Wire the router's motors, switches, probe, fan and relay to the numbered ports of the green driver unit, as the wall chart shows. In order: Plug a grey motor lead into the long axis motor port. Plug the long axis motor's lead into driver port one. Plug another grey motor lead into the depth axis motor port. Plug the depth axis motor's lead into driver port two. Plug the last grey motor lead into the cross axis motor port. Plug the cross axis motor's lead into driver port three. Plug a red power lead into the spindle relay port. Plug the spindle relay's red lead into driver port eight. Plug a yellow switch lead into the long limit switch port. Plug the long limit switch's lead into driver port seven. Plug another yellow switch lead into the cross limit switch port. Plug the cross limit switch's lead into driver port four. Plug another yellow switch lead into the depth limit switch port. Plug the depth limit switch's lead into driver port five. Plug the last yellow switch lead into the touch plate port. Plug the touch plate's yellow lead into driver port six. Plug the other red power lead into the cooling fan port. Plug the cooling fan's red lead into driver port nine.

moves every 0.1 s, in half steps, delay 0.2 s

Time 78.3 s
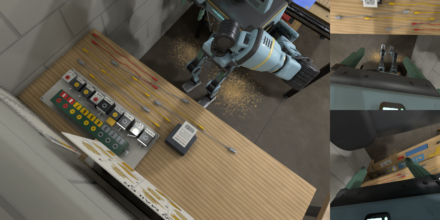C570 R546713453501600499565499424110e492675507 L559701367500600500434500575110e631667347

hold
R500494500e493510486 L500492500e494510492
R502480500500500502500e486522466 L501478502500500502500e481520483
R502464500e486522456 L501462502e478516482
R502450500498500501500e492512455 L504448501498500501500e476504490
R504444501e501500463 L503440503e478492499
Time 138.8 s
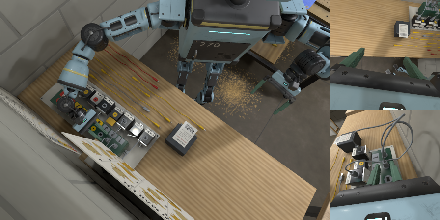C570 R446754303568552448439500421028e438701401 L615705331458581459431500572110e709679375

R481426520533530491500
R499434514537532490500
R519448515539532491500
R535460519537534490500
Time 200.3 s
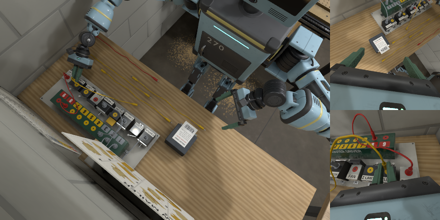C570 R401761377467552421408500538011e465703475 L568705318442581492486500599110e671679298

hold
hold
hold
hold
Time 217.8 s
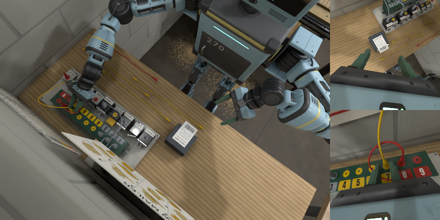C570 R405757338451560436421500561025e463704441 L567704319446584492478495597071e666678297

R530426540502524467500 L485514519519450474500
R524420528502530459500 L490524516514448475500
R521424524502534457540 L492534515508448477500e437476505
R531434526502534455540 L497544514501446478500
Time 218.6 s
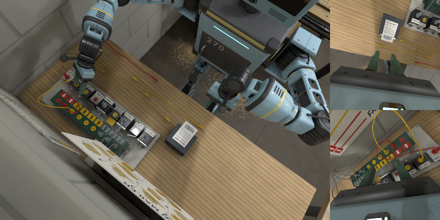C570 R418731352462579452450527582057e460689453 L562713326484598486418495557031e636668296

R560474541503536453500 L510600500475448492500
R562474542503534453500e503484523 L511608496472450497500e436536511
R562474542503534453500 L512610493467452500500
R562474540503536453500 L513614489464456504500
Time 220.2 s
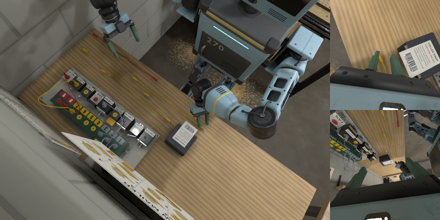C570 R473704389538582458572503570110e467685485 L567768323520579442406500467031e601688305

hold
hold
L505540503500496500500
L509576506500492500500
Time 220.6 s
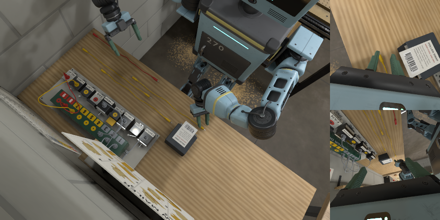C570 R475703390540581457573500568110e467685486 L567768323520579442406500467031e601688305

L507574506500494500500
L500548500
L500530500
L501520502
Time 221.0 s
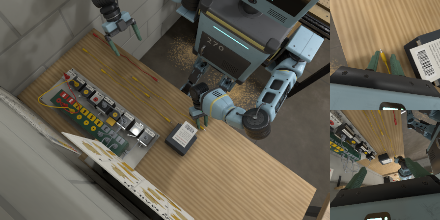C570 R475703390540581457573500568110e467685485 L568780324523579442407500464031e599696307

hold
L500506500
L500506500502500500469
hold
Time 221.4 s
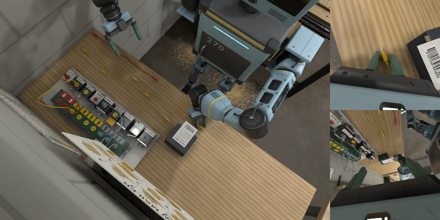C570 R475703391540581457573500568110e467685486 L568784324522578442407500464031e599699307

hold
hold
hold
hold
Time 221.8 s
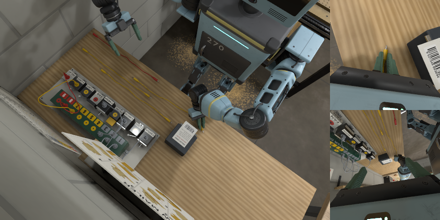C570 R475703391540581457573500568110e467685485 L568784325523579442407500463011e599699307

L500488498
L499468498501500502500
L492434498505494512500
L484410500512490519500
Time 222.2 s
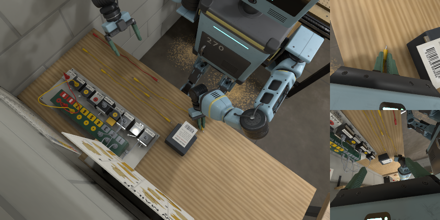C570 R475703390540581457573500568110e467685485 L568782324522579443407500464011e599698307

R502500500 L462402495516486528500
L443410490518482535500
L427418487521478540500
L419428487523478541500
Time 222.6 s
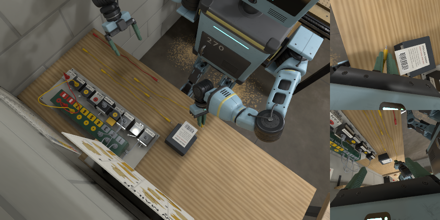C570 R475703391540581457573500568110e467685486 L562763324512587452412487455011e607687302

L414440488523478541500
L408450488525476543500
L404460489525474543500
L399470490525474541500e493514502
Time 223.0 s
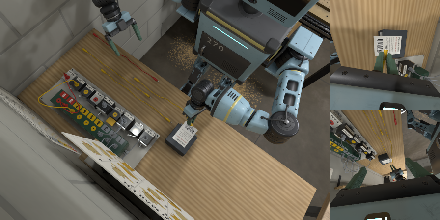C570 R475703390540581457573500568110e467685486 L544748321491594468428471437011e614682299

L395480493527474541500e486522505
L394486495527474541500
L394492495527472541500
L395492493528472539500
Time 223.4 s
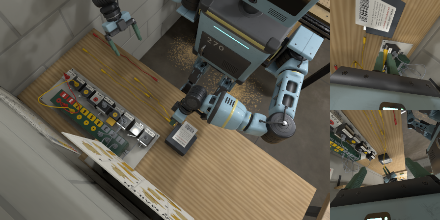C570 R475703390540581457573500568110e467685486 L522741318466593482453467418011e612685300

L395484493526472539500
L394472495526472539500
L402454497526472537500
L415450496527472535500
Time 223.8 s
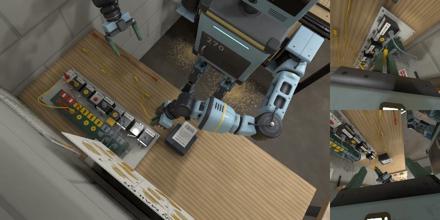C570 R475703390540581457573500568110e467685486 L499738316443582490481475405011e606693303

L437504497525472533500
L459570498524476530500
L480606499517482523500
L494610501509488513500e508572516
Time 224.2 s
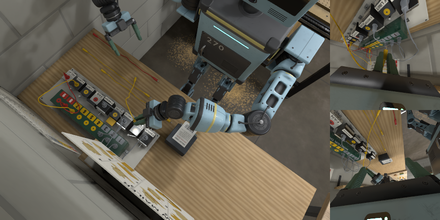C570 R475703391540581457573500568110e467685486 L483732315428569491503490401011e599699308

L499596504
L500572502501500502500
L500548502
L501530502500500500500
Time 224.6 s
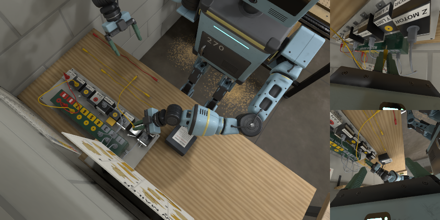C570 R475703390540581457573500568110e467685486 L481756315422561490513500401011e600714311

L501514502
hold
hold
hold
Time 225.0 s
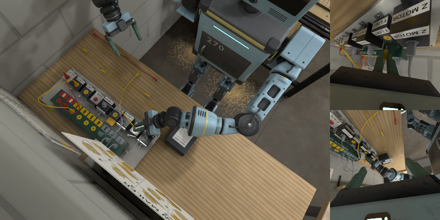C570 R475703390540581457573500568110e467685486 L481762315421561490513500401011e600719313

hold
hold
L501512502500498500500
L503522505500496500500
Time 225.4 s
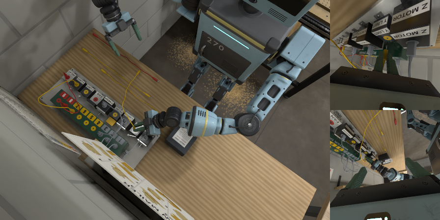C570 R475703390540581457573500568110e467685486 L481762315421561490513500401011e600719313

L503524503
L502516500
L500512500
L500512500
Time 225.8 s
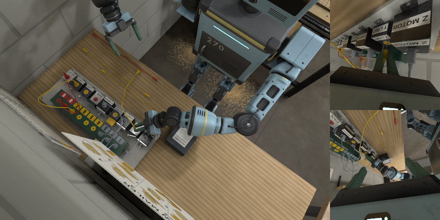C570 R475703390540581457573500568110e467685486 L481766316422561488515500401011e600721314

L500514500
L502516500
hold
L500512500
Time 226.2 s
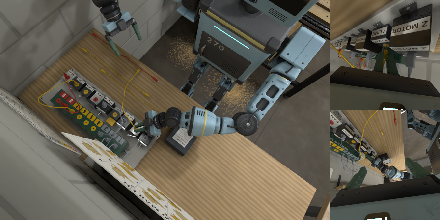C570 R475703391540581457573500568110e467685486 L481767316421560488515500401011e600722315

L500506500
hold
hold
hold
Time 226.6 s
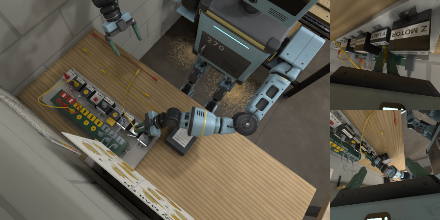C570 R475703390540581457573500568110e467685486 L481769316421561488515500401011e600723315

L500512500
L500520500
L500528500
L500536500
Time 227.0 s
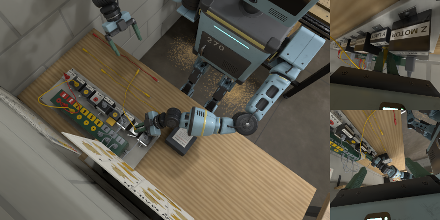C570 R475703391540581457573500568110e467685486 L481769316421560488515500401011e600723315

L502534499
L502526499
hold
hold
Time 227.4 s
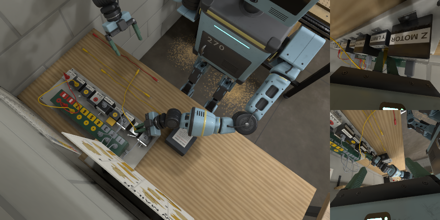C570 R475703391540581457573500568110e467685486 L481770316420559488514500401011e600725316

L500532500502500484500
L498538500503500480500e474480506
L502538499500498498500
L504536499499498514500
L504534499500500502500
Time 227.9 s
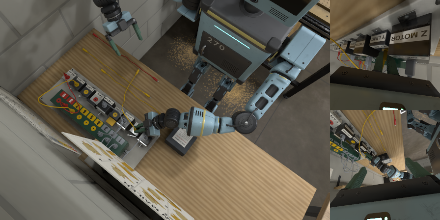C570 R475703391540581457573500568110e467685485 L481771316422561489514500401011e599722316

L502532500502500484500
hold
L502532499503500488500
hold
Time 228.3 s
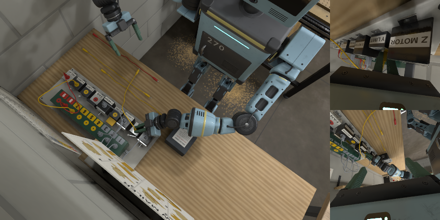C570 R475703391540581457573500568110e467685485 L481771316419558488515500401011e601726316

hold
L504516501
L504504501500498490514
L502502500
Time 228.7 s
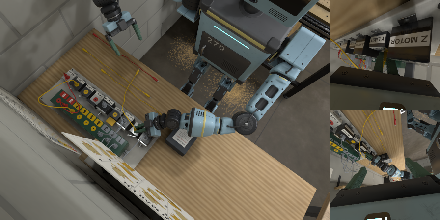C570 R475703391540581457573500568110e467685485 L481771316419558489514500401011e600725316

hold
hold
R500504500500498500460 L505502497
R503520505500486500460 L515494499
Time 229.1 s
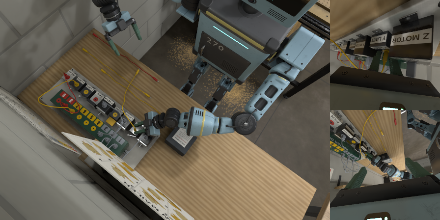C570 R475703391540581457573500568110e467685486 L481771316422561488515500401025e599724315

R507538512500472500460 L527484500e525490479
R511550515501458502460 L540464503502498500500e538486468
R512554517501450502460 L550446508506496499500e545482466
R512554519501444502465 L548426507515486497500e538476468
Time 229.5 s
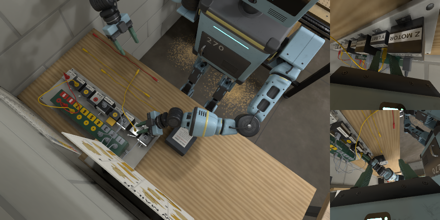C570 R476708392545581463562501578067e467686485 L485768316422561488515499401025e602723313

R509552521500444502500 L538408505526476496500e523466475
R507550520500444502500 L530404505532470493500
R506546520501444502500 L524400502535466492540
R506546518501444502500 L529410499537464492540
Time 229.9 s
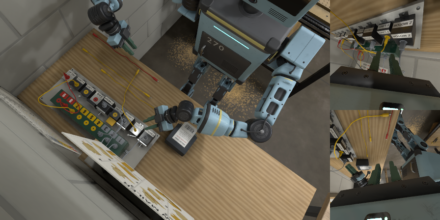C570 R478720397555582484525502597025e465688480 L495750318425564486528513405025e610717306

R506546518500444502500e490506465 L541420493539464493540
R504546517500442502500e491504467 L559438487539464493540
R502546517501442504500 L574456483539462493540
R502548517501444504500 L581466478539462493532
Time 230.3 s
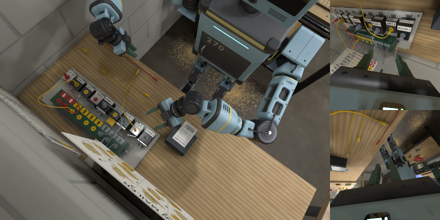C570 R479730401555583508482502598025e463690473 L502731317432572486553535423071e611710303

R502552517500444502500 L584474477539462491500e554492480
R501556515500444502500 L583476479539462491500e554492482
R497558512501448502500 L583478481541460493500e555496484
R498556508501462502500 L583482481541460493500
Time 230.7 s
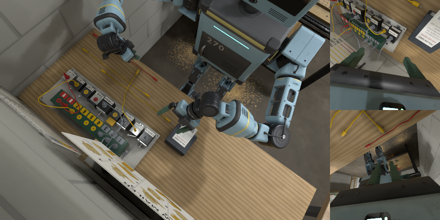C570 R480741404545584530442502582025e462692466 L520724312439579489573550454110e621708299

R499546504500478502500 L583482479541462491500
R500528502500490502500 L583480481541462491500
L581480480539462493500
L581482480539462493500
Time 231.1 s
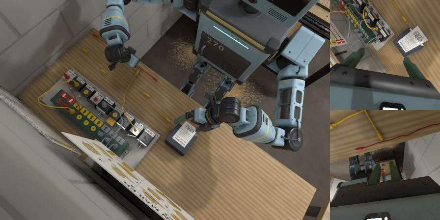C570 R479752406534585541424500565025e461696461 L539719308445584496584554494110e634708296

R500500500 L585482479541462491500
L585480479541462491500
L585482479541462493500
L587480480539462493500
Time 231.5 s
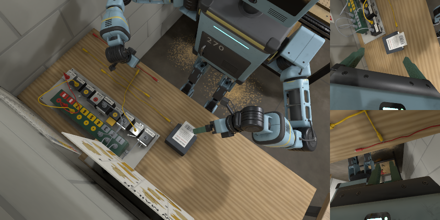C570 R479752406534585541423500564025e461697460 L557715304449586506582546534110e648707295

L588478478539464493500
L590478478537464492500
L594478477537464492500
L599476474534466494500
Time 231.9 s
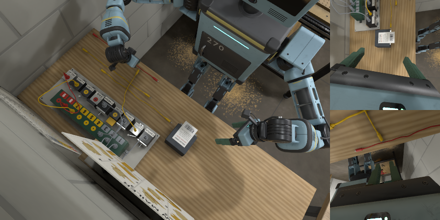C570 R479752406534585541424500564025e461697460 L576710299450585517569527567110e665705298

L597476474532470495500
L581480478526476496500
L557486485517484496500
L529492492509492498500
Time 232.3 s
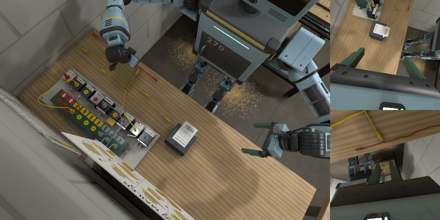C570 R479752406534585541424500564025e461697460 L597705294448582525550506586110e685700304

L509498498
hold
hold
hold
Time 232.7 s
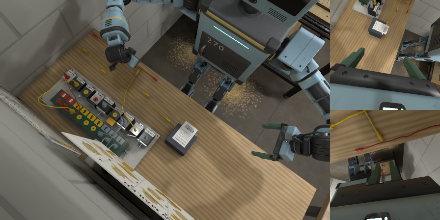C570 R479752406534585541424500564025e461697460 L603703293447581527546500589110e691697308

R500548498500496500500
R501596494500492500500
R502614492500492498500
R502606492498494500500
R500586498498496501500
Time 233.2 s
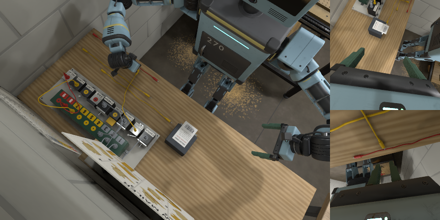C570 R480766405533585542421500562025e461701458 L603703293448581527546500589110e691698308

R500560500e504518484
R500538500
R500520500500500500500
R500510500
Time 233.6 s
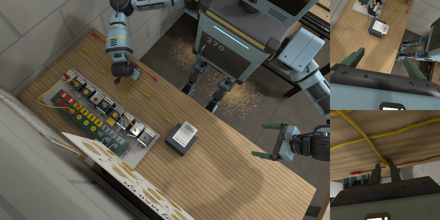C570 R480782404532585542420500560025e463708453 L603703293448581527546500589110e691697308

R500510500500500500475
hold
hold
hold
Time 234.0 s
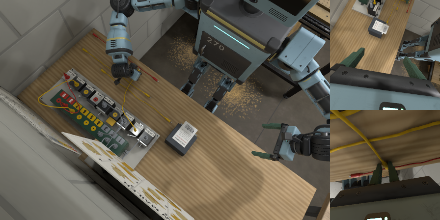C570 R480783404532584543420500560012e463708452 L603703293448581527546500589110e691697308

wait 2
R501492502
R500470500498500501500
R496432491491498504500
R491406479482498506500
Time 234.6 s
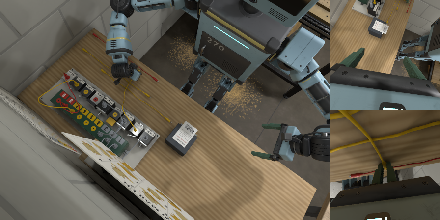C570 R480783404532584543420500560011e463708453 L603703293448581527546500589110e691698308

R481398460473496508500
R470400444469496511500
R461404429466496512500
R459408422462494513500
